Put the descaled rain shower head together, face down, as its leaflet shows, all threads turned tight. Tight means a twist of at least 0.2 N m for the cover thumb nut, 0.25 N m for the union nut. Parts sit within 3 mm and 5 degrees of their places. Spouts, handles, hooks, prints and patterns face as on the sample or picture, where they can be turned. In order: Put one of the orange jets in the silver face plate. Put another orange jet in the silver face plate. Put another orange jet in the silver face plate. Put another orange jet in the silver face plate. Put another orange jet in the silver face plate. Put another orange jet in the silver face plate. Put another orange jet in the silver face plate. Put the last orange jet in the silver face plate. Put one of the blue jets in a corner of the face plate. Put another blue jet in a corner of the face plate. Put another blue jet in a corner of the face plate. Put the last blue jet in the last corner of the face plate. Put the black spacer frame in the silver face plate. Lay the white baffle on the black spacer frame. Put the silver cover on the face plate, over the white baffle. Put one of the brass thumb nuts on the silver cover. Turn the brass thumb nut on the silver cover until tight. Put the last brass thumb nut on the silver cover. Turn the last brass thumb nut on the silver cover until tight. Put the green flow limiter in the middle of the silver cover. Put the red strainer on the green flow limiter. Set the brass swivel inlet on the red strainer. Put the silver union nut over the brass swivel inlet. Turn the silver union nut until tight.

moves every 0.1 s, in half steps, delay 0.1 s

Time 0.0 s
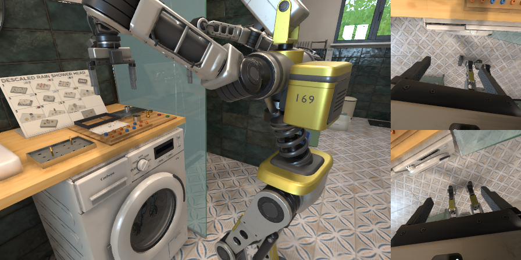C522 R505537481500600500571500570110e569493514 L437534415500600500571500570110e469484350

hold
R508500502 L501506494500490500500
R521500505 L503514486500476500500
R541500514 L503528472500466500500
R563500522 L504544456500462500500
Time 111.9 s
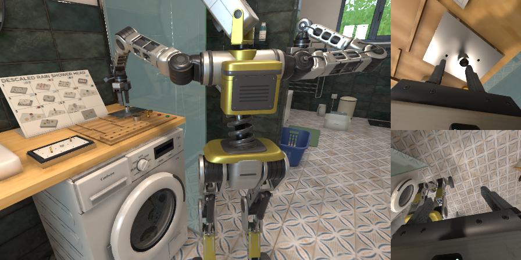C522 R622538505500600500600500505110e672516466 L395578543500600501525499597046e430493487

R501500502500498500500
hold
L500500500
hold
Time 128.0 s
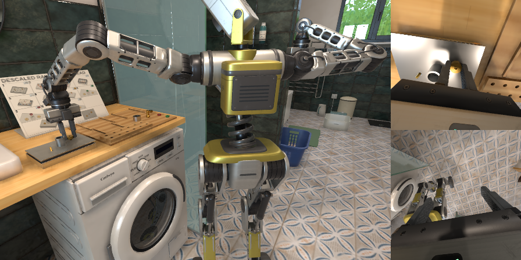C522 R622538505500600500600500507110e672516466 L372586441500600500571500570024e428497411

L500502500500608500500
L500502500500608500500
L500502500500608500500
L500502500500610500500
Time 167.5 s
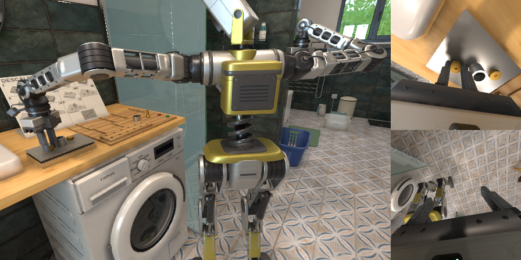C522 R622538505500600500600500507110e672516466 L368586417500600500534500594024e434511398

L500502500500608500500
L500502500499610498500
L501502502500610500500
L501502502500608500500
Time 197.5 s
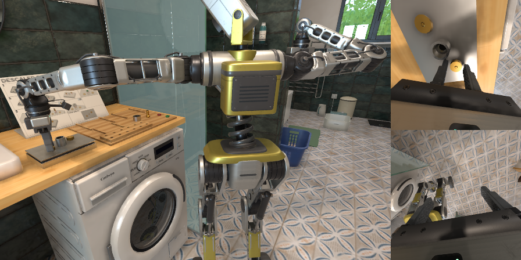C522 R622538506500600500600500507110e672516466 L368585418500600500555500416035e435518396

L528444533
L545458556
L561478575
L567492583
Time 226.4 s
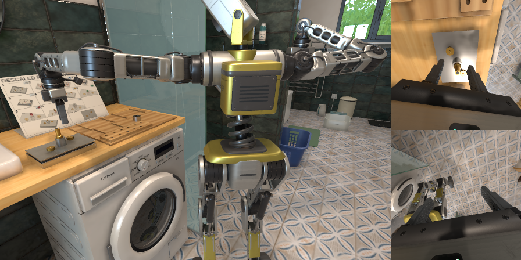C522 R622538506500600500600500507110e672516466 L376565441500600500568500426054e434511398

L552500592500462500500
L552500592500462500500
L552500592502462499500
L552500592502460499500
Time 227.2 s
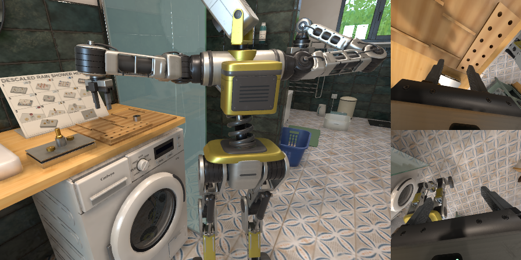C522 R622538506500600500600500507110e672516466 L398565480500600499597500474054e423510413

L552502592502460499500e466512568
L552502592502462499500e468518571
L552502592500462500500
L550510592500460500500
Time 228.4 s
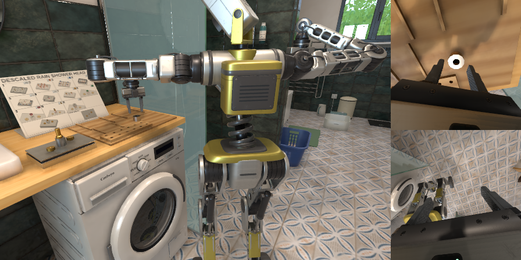C522 R622538506500600500600500507110e672516466 L419582517500600500587500549054e413520446

hold
hold
L500508500500490500500
L500518500500480500500
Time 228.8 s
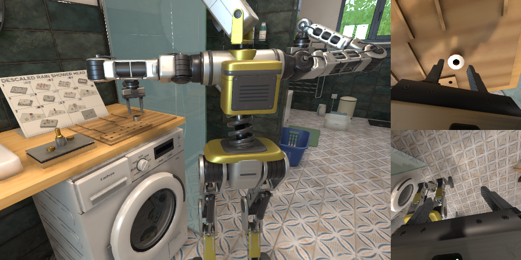C522 R622538506500600500600500507110e672516466 L419582517500600500587500550054e413520445

L502534499500474500500
L500542500500476500500
L500536500500484500500
L500524500
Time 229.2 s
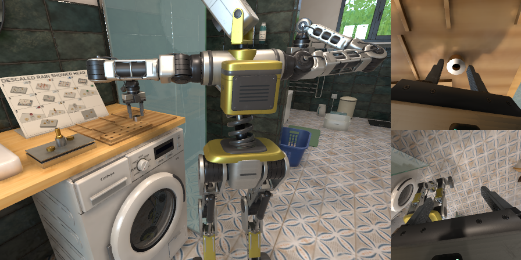C522 R622538506500600500600500507110e672516466 L419590517500600500576500565054e413521446

L500512500
hold
hold
L500500500500500500460
L500500500500500500460
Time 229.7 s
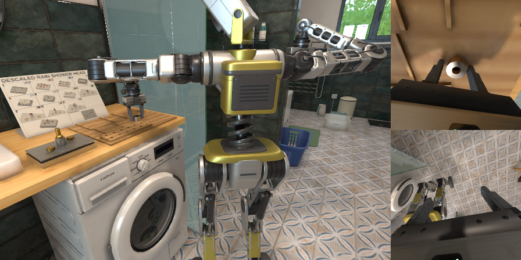C522 R622538506500600500600500507110e672516466 L419592517500600500576500565054e413521446

L500500500500500500460
L500500500500500500490
L500498500500500500490
L500484500500500500490
L501464502500498500500
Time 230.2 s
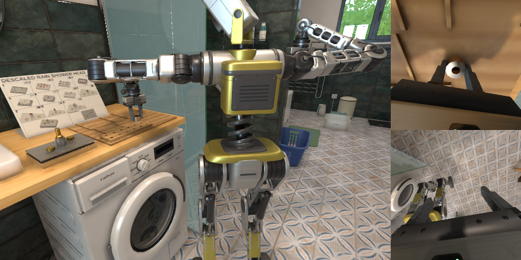C522 R622538506500600500600500507110e672516466 L419592517500600500576500565040e413521446

L501436502500486500500
L499414498499472498500
L494400487499464498500
L487400473500462500500
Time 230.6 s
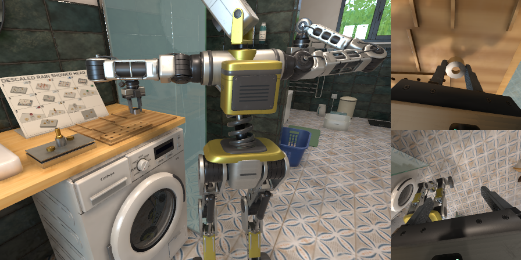C522 R622538506500600500600500507110e672516466 L419579517500600500569500573040e413519445

L471426445498464501500
L454458420498464501500e512480425
L447484406500464500500
L446496404500462500500
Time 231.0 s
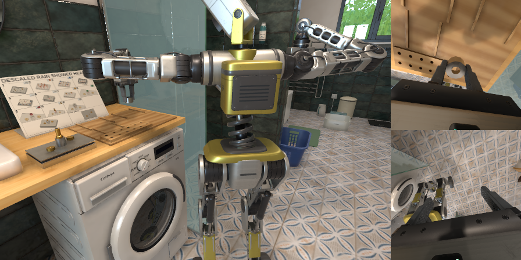C522 R622538506500600500600500507110e672516466 L413563506500600500547500589040e415515434

L445500402499462498500
L445500402500464500500
L444500400500464500500
L445500402498464501500e538492437
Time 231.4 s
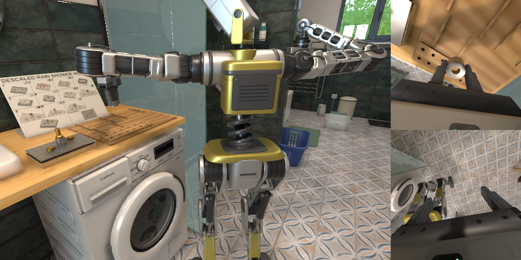C522 R622538506500600500600500507110e672516466 L400563483500600500517500598040e424509412

L443500403498464501500
L443500403500464500500
L445500402500464500500
L445500402498464501500
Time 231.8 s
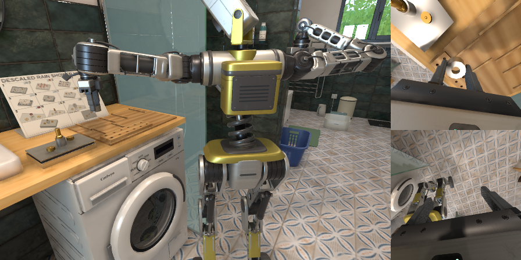C522 R622538506500600500600500507110e672516466 L389563464500600500494500600040e429508404

L445498402498462501500
L446500404500462500500
L448504408500464500500e513510485
L452508417498464501500
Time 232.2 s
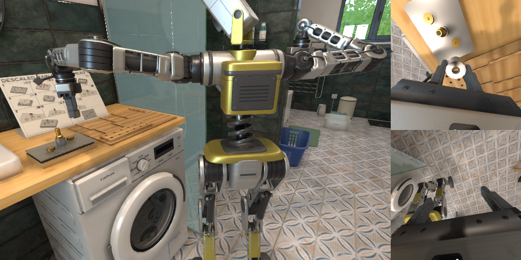C522 R622538506500600500600500507110e672516466 L376563441501600501463500593040e434508398

L466514441498464501500
L479516466498458501500
L491512487500432500500
L496504497500412500500
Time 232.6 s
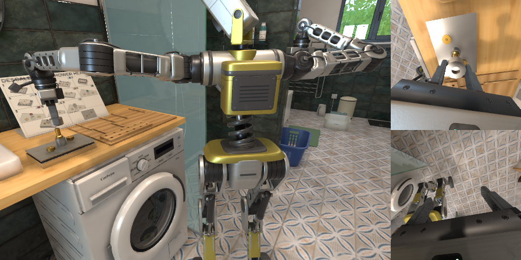C522 R622538505500600500600500507110e672516466 L370566430501600500441500581040e434509398

L500500500500438500500
L503500501500476500500
hold
L500500500
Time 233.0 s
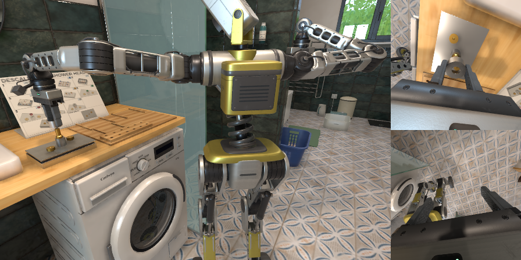C522 R622538506500600500600500507110e672516466 L370566430500600500413500549040e434508398

hold
L501512502
L502526504
L501534502
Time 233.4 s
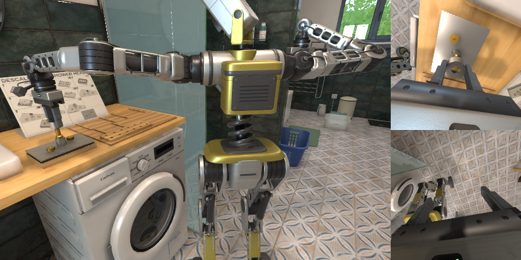C522 R622538506500600500600500507110e672516466 L370569430500600500413500549040e434509398

L500534500
L500532500
L500530500
L502532499
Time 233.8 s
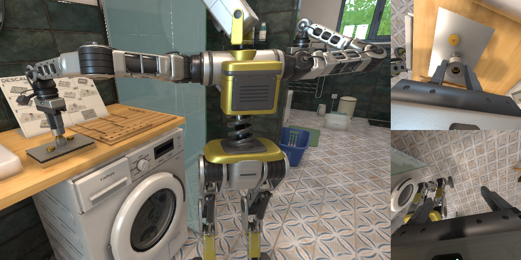C522 R622538506500600500600500507110e672516466 L370574430500600500413500549040e434511398

L503542501
L503544501
hold
hold
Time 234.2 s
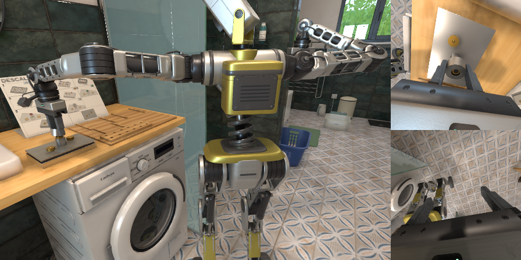C522 R623538506500600500600500507110e672516466 L370576429498600500413499549040e434511398

hold
L502520504
L502504504
L501478502
L501452502
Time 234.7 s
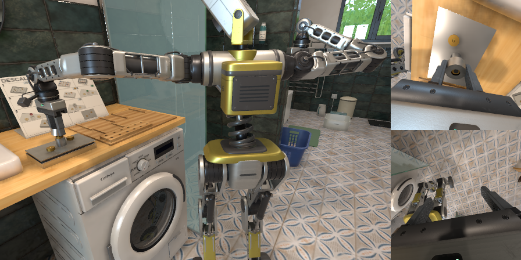C522 R622538506500600500600500507110e672517466 L370575430500600500413500549040e434511398

L502446499
L502462499
L500482500
hold
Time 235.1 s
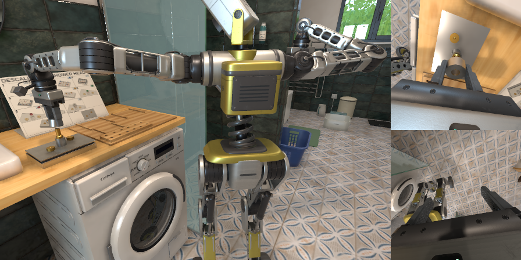C522 R622538506500600500600500507110e672516466 L370567430500600500413500549040e435508398

L500498500
hold
L500502500
L501512502509500496500
L501522502520500490500
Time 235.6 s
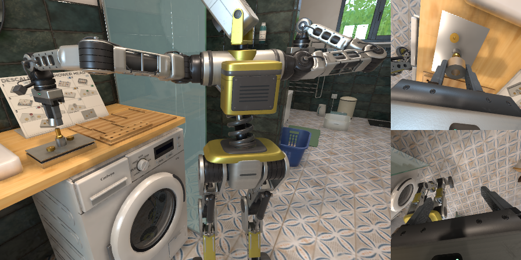C522 R622538506500600500600500507110e672516466 L370566430501600500413500549040e435508398

L501528502525500488500
L501530502523500489500
L501528502514500493500
L500522500
